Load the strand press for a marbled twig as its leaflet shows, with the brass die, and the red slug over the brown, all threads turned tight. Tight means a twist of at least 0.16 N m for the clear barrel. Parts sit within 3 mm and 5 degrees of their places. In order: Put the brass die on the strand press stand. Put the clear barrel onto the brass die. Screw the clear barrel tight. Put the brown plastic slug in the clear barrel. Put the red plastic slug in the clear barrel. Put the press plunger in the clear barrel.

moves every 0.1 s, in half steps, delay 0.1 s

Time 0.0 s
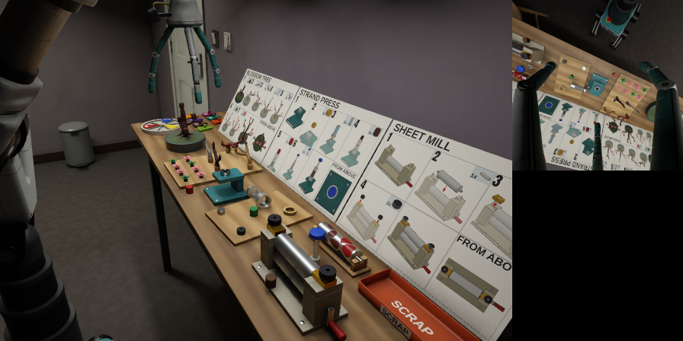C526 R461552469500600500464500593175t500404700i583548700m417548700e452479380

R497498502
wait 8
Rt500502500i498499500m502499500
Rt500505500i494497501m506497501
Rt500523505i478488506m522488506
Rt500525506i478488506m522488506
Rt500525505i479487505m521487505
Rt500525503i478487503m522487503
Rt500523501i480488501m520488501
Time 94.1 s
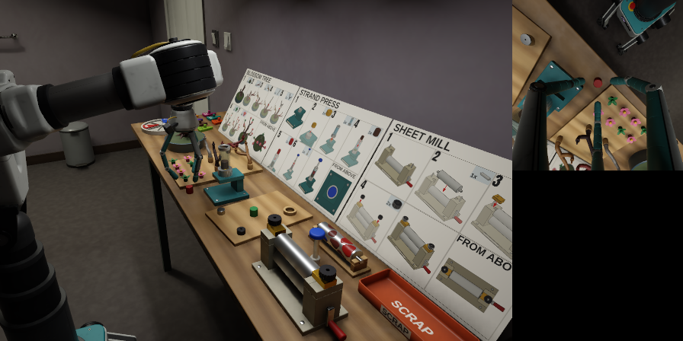C526 R451621494500600500434500575058t500465699i531517699m470518699e469531409

hold
hold
R498508501t500502500i498499500m502499500
R497520502t500508500i493496500m507496500
R496538501t500501500i499500500m501499500e502514506
R496548501t500505499i493496499m507496499e503522508
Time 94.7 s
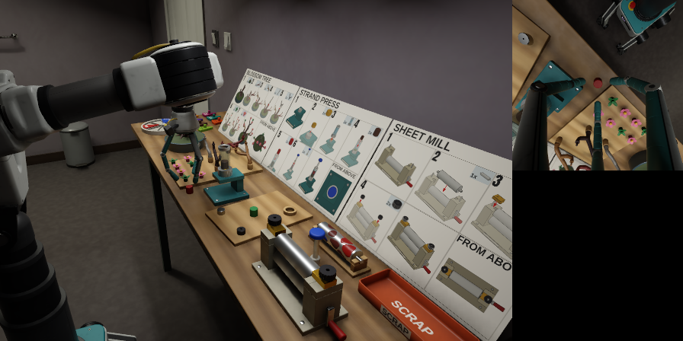C526 R451623494500600500434500575049t500470699i527515699m474515699e469532409

R497544499t500502500i498499500m501499500e503522505
R498534501t500504500i496498500m504498500e504522502
R498518501t500503501i497498501m503498501e503514501
Rt500504500e501508502
Rt500504499i495497499m505497499
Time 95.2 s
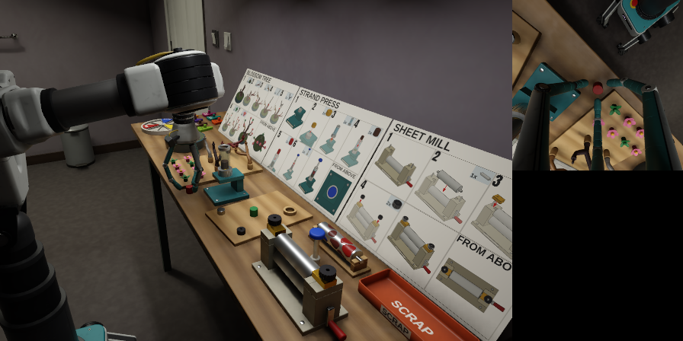C526 R451630494500600500434500575041t500473699i523513699m477513699e469535410

Rt500502500i499500500m501500500
hold
hold
Rt500504500i496498500m504497500
Rt500505500m504497500
Rt500505500i496497500m504497500
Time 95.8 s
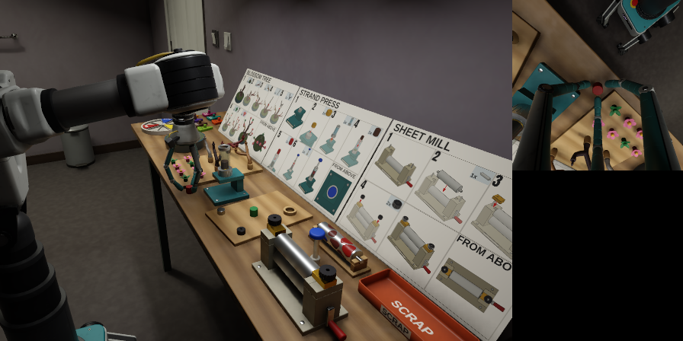C526 R450630494500600500434500575031t500478699i519511699m482511699e469535410

Rt500505500i496497500m504498500
Rt500505500i496497500m504498500
Rt500505500i496498500m504498500
Rt500501500i499500500m501500500
Rt500504499i494497498m506496498
Rt500508497i489493496m511493496
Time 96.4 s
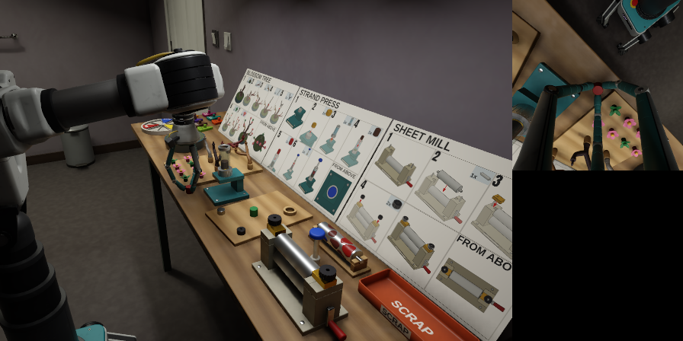C526 R450630494500600500434500575020t500485700i514508700m486508700e469535410

Rt500511496i485491494m515491494
R498492501m514492494
R498482501
R498452501t500509497i487492495
R500414500
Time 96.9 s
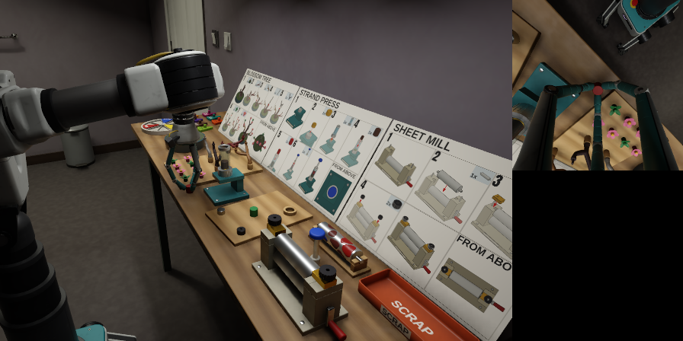C526 R451630494500600500434500575017t500486699i513507699m487508699e469535410

R509378499500502500500
R519356496500504500500
R535350495498508501500
R555354491498512501500
R580366489498514501500
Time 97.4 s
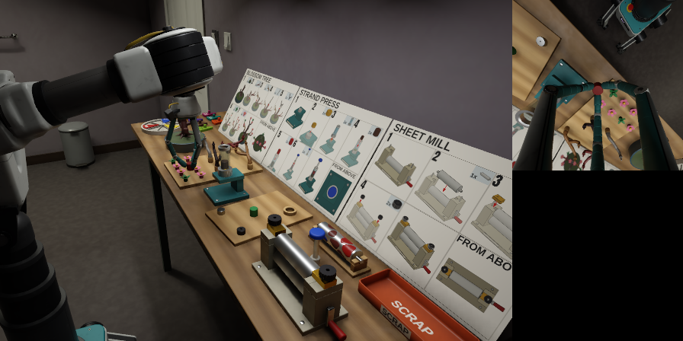C526 R454605494500600500436499577017t500485699i513507699m487508699e467522406

R604384485500516500500
R611416482499514498500
R602452483499512498500
R577484488
R544506494
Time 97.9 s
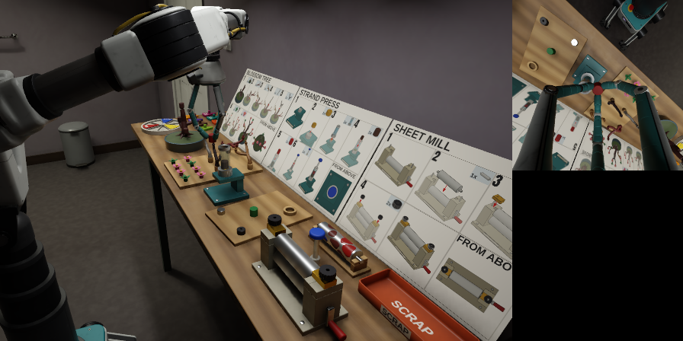C526 R474587491499600500443499582017t500485699i513507699m487508699e466518402

R520514498
Ri486493495
hold
hold
hold
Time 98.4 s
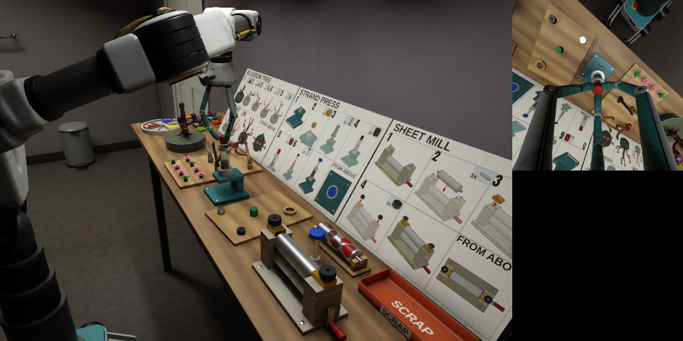C526 R479589490500600500444500583017t500486699i513507699m487508699e466519402

R496500501
R496504501
R496508501
R497510502
R497510502
R497512502
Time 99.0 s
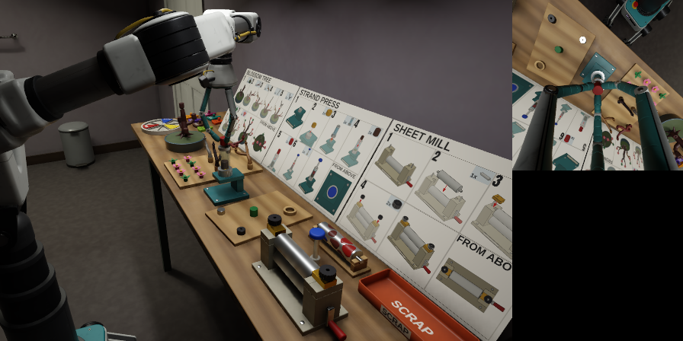C526 R479590490500600500444500583017t500486699i513507699m487508699e466520402

R497512499
R497512499
R497512499
hold
hold
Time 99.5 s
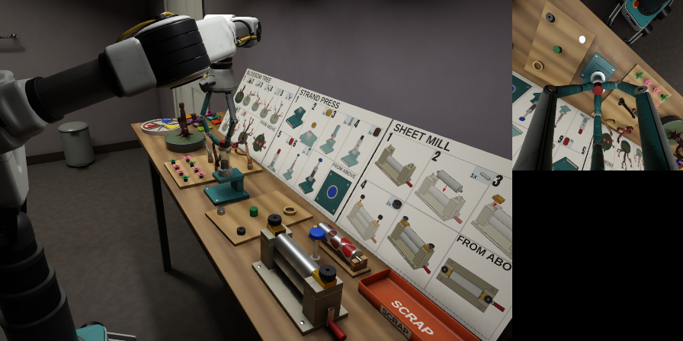C526 R479593490500600500444500583017t500486699i513507699m487508699e467521402

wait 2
Rt500507497i490494496m510494496
Rt500502499i497498499m503498499
Rt500499500i501500500m499500500
Rt500499500i501501500m499501500
Rt500498500i502501500m499501500
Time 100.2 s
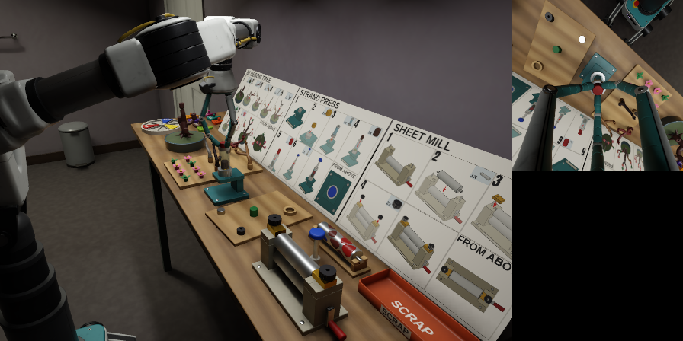C526 R479593490500600500444500583020t500484699i514508699m486508699e467521402

Rt500498500i502501500m498501500
Rt500494500i505503500m495503500
Rt500489501i509505500m490506500
Rt500489501i510506500m490506500
Rm493504500
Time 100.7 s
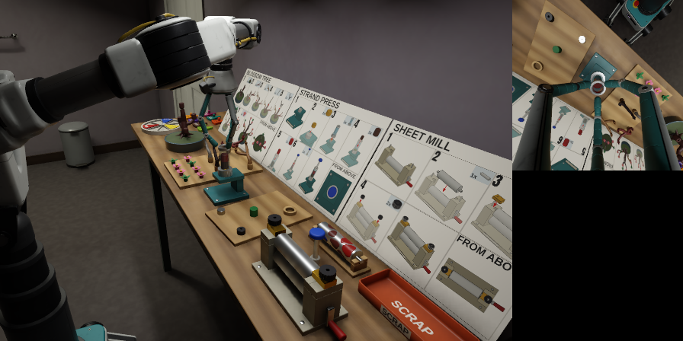C526 R479593490500600500444500583041t500473700i523513700m477514699e467521402

Rt500497500i503502500
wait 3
R497496502
R498488501
R502480496
R518476470
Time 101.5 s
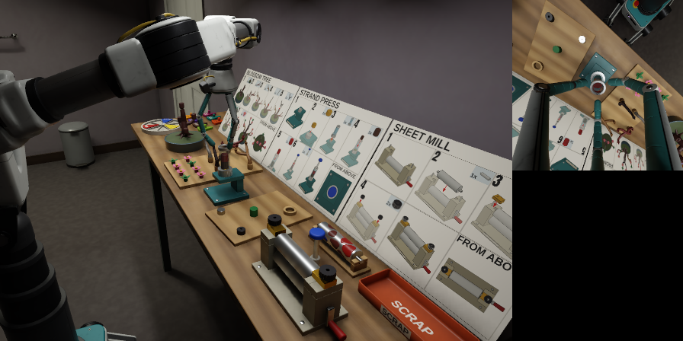C526 R479592490500600500444500583048t500470700i526515700m474515699e467521402

R540480438
R562492406
R578504384
R587514372
R591518367
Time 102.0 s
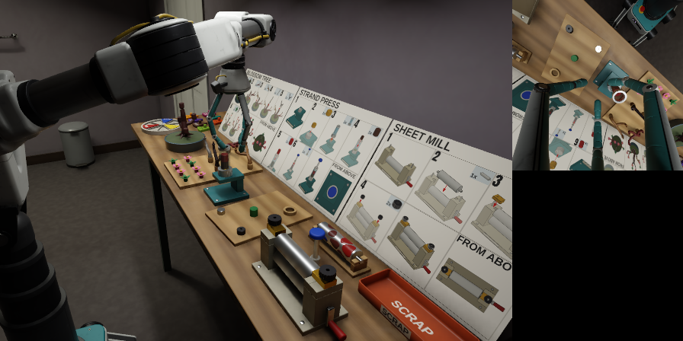C526 R489591475500600500444500583048t500470700i526515700m474515699e467521391

R590518366
R590518366
R590518366e488524416
R591520367e486522423
R591520367e484518431
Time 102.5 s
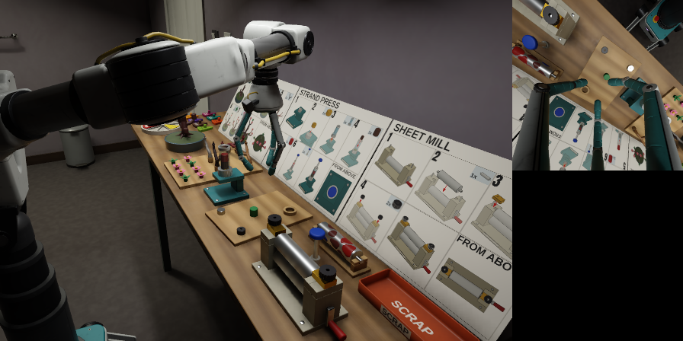C526 R510595446499600500444499583048t500470700i526515700m474515699e466527368

R591520367
R591518367
R589520368
R580526380
R566532399
